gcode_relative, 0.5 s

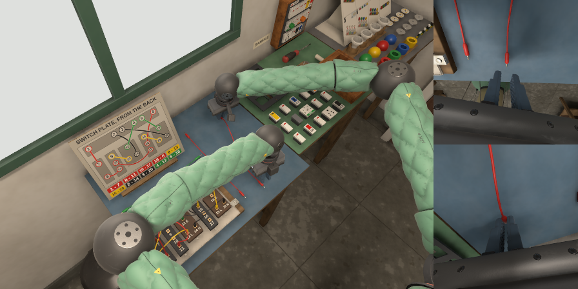R 918 -255 56, 15 -3 -99, 21 98 0, 7. L 606 -189 68, -17 4 -99, -22 -98 0, 17. Base. Camera 394 245 1028, 38 -35 -86, -66 -75 2

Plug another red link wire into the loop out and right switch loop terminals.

T1 G91 G1 X-23.6 Y-11.4 Z0.3 A7.5 B29.6 C-16.1 S0.4
T2 G91 G1 X16.3 Y-2.6 Z-7.3 A1.7 B7.0 C4.7 S17.4
